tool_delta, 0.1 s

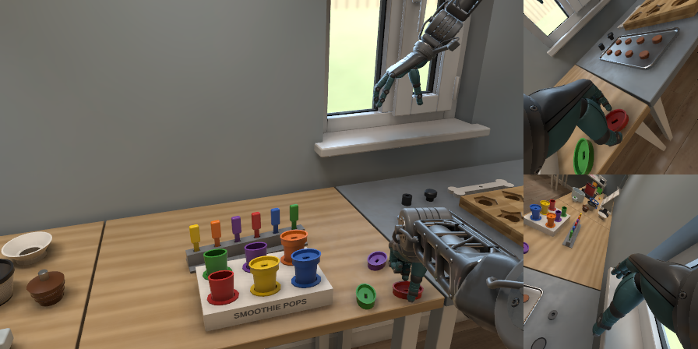R 386 274 1121, 0 100 0, -100 0 0, 96, tips 15 -12 123, 21 106 124, 4 106 125, -13 107 122. L 284 544 654, -1 100 -1, -15 -1 -99, 31, tips 15 -14 124, 15 -78 125, 6 -44 74, -10 -40 66. Base. Camera 568, -1 40 92, 100 4 0

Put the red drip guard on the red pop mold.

R500500500 L500500506500500500495t500497500i500505500m500500500r500500500 B500500500
